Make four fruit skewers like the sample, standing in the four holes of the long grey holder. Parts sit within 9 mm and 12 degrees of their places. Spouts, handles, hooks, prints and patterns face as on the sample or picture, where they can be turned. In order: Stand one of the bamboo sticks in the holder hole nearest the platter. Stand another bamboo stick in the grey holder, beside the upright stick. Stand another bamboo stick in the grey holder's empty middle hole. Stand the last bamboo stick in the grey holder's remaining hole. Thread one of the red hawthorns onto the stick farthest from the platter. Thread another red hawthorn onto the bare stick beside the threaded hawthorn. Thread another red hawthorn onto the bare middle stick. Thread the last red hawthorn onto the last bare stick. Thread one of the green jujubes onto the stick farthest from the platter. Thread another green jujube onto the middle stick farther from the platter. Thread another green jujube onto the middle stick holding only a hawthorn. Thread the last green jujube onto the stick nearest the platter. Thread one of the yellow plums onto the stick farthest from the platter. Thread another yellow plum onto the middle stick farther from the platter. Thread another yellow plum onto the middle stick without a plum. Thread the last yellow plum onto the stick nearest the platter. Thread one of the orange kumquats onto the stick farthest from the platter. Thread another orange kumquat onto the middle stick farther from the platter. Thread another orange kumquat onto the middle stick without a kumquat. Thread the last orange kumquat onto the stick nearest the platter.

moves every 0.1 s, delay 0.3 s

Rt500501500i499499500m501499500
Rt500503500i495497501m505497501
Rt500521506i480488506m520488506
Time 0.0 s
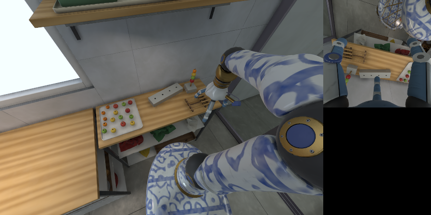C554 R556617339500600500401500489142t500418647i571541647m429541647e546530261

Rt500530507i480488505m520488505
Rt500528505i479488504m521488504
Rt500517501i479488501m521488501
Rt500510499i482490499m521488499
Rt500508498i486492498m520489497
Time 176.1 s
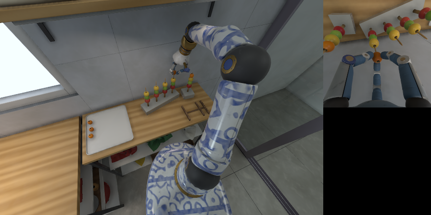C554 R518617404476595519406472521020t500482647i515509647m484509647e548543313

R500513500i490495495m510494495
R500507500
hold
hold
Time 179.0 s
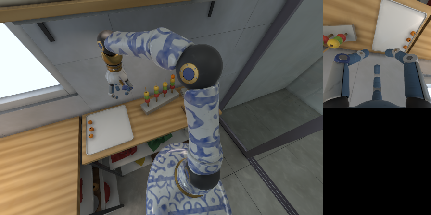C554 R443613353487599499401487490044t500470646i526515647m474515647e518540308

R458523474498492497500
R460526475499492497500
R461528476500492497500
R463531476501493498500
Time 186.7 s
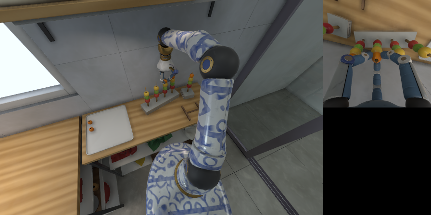C554 R504625394501600500401501489020t500481646i516509646m485508646e538548322

R500497500t500499500i501500500m499500500
R500490500t500499500i501501500m499500500
R499481499t500498500i501501500m499501500
R491474494499500500500t500496500i504502500m495503500
R480471487499499500500t500491500i508505500m490506500
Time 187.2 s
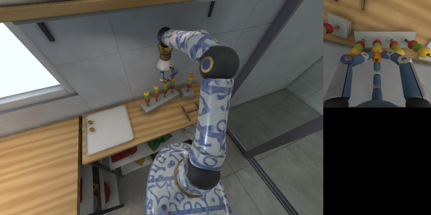C554 R504625394501600500401501489023t500480646i517509646m484509647e538548321

R468475480499499501500i508505500
R460481475498499502500
R456487473498498502500
R455490474
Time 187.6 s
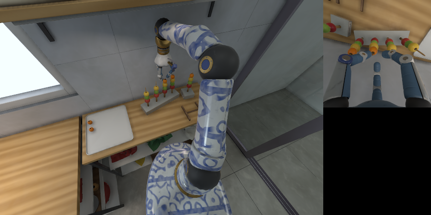C554 R499615391500600499401500488032t500475646i520511646m480511646e536546319

R453494474499499501500
R452498475498498502500
R452502477
R452506478499499502500
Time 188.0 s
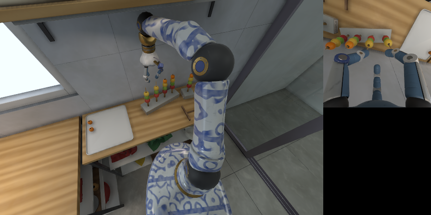C554 R481608380499600497401498486044t500470646i526515646m474515646e529543315

R452510478500498502500
R453512478
R454515479500498501500
R453518479500498502500
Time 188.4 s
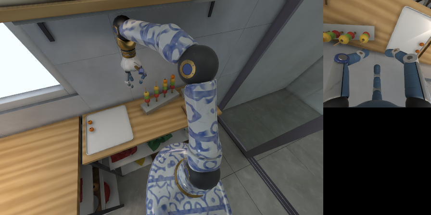C554 R460609369497600495401496485044t500470646i526515646m474515647e521545315

R454521479501497502500
R456522480
R457524480502497501500
R457526480502497501500
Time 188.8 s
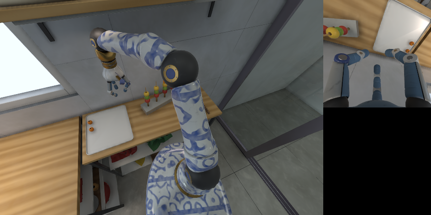C554 R440615359496600495402495482044t500470646i526515646m474515646e510549316

R459526478503497501500
R459527478503496501500
R461527477504495501500
R462529476504495502500
